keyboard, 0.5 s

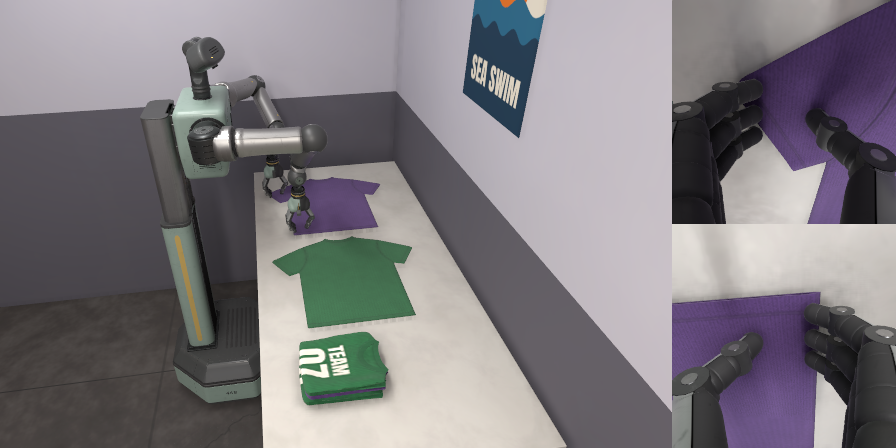R -167 1115 1725, 0 100 0, -99 0 -15, 35, tips 0 -27 145, 23 25 146, 0 25 146, -23 25 146. L -304 1117 2032, 0 100 0, 99 0 15, 36, tips 0 28 145, 23 -26 146, 0 -26 146, -23 -26 146. Base. Camera 1939, -1 54 84, 100 1 0

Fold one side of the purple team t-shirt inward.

R> f6 L> f5 x1
